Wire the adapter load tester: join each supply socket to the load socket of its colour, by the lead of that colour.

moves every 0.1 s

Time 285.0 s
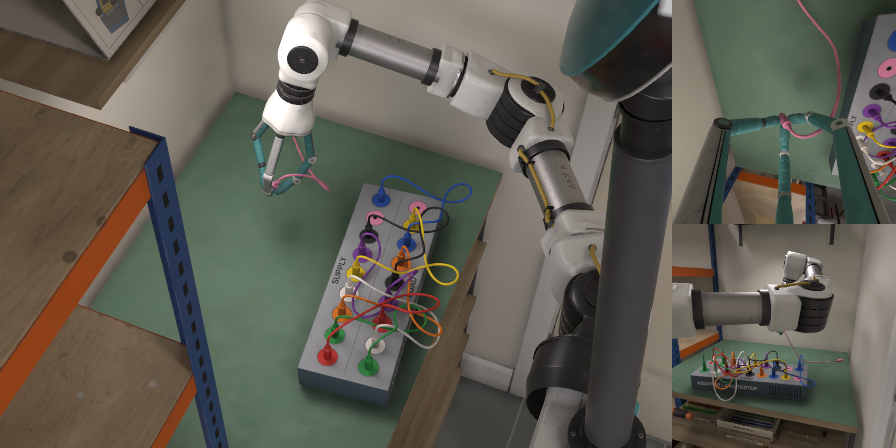C552 R466830524479596482564500423006t500489697i512505698m497503696e567788528

R554476477478524480500
R567487500480523480500t500516494i475487489m516489492
R572495515483521481500
R572505521487517483500
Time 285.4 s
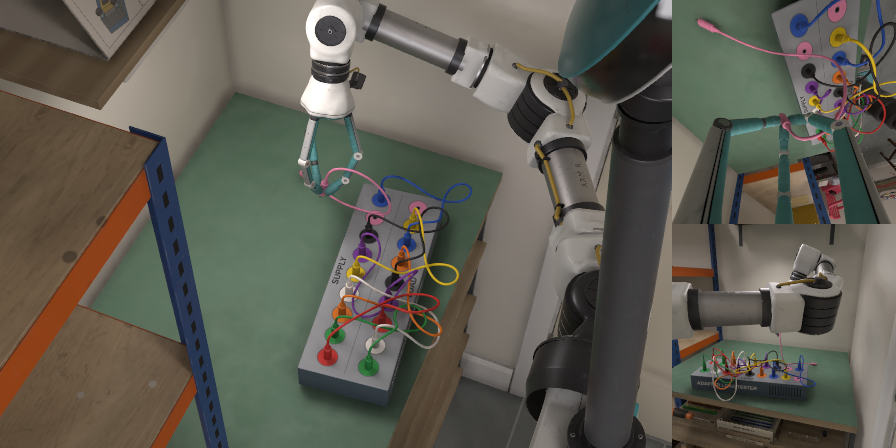C552 R489825523493593464538469413005t500489697i510506698m497502696e575786529

R569515521490512487500
R554529516494507492500t500510497i485491493m510495496
R538539511i485491494
R520540505
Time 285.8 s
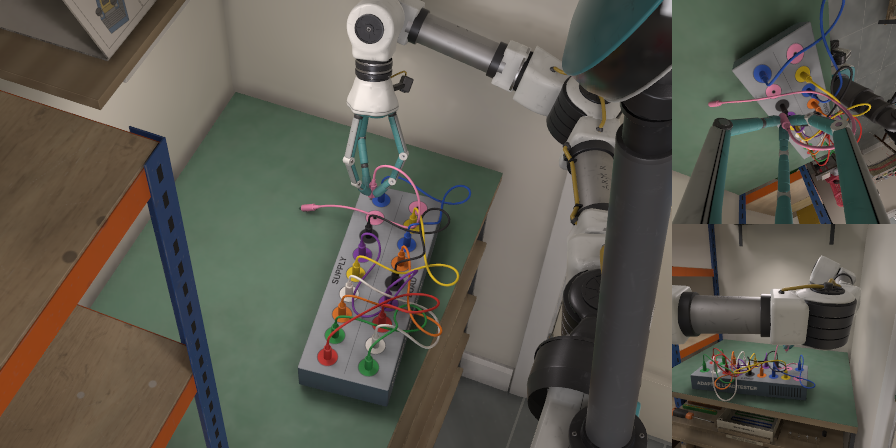C552 R508836528498591458527460412006t500488698i510506698m496502696e590788529

R508532501
R502519498
R500508498
hold
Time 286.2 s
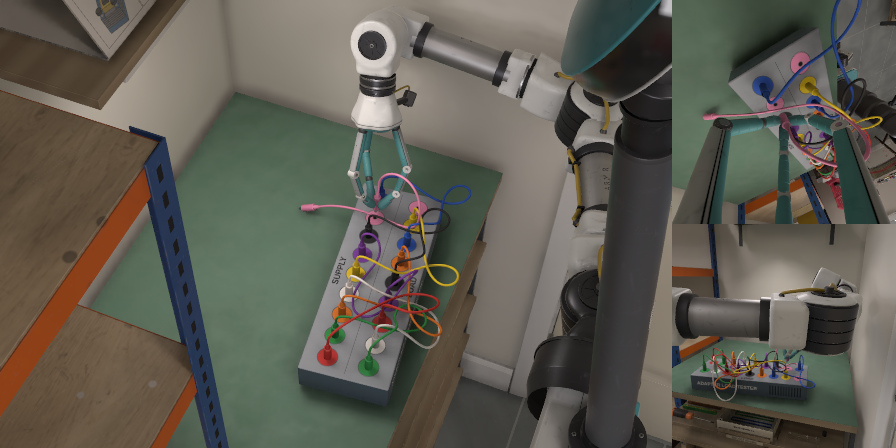C552 R509843528498591458527460412005t500488698i509507698m496502696e593790528

hold
hold
R499502498507500497500
R498505497512500494500
R497508496514500493500
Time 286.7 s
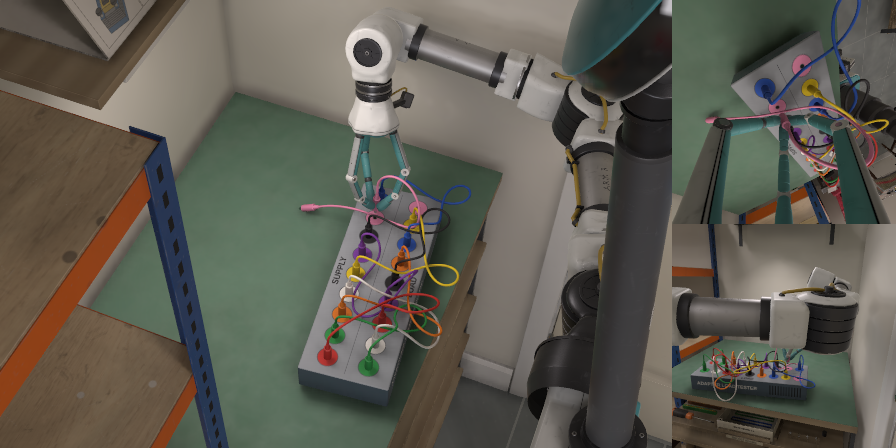C552 R508844529502594466525466409005t500488698i509507698m496502696e592790528

R498510497510500495500
R499511498506500497500i486489494
R500511499
R501512499
